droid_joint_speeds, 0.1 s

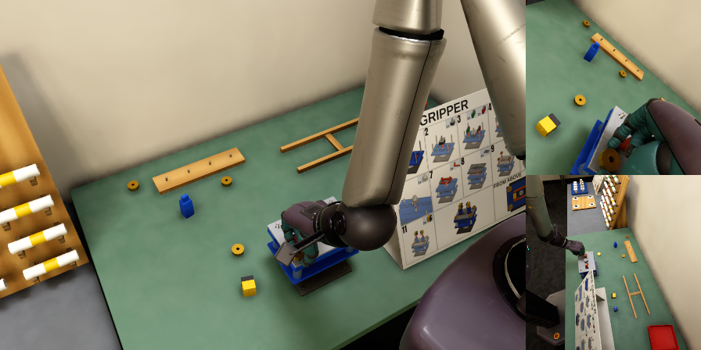R joints 0 51 26 138 41 -53 -19, 376 101 127, 0 0 -100, 99 -16 0, 14, tips 15 26 124, 15 67 125, 7 43 74, -10 40 66, -21 39 59. Torso joints 826. Camera 64 433 807, 53 -43 -73, -63 -78 0

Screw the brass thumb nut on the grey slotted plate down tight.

[-0.17, 0.09, 0.08, 0.02, 0.48, -0.35, 0.27, 0.90, 0.000, 0.000, 0.000, 0.001, -0.015, 0.001, 0.000, 0.000, 0.000, 0.000, 0.000, 0.000, 0.000, 0.000, 0.000, 0.000]
